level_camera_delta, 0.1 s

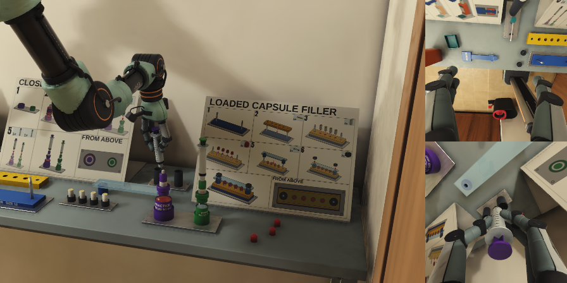R -140 472 1271, 9 99 15, -68 -5 73, 11, tips 0 -13 144, 12 14 146, -12 15 145. L -861 288 1283, 0 100 0, 97 0 -23, 126, tips 0 75 145, 12 -74 147, -12 -74 147. Base. Camera 604, 1 34 94, 100 -2 0

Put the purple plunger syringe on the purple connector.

R502486476507467488489t500517492i500486494m500486494 L500500499 B500500500
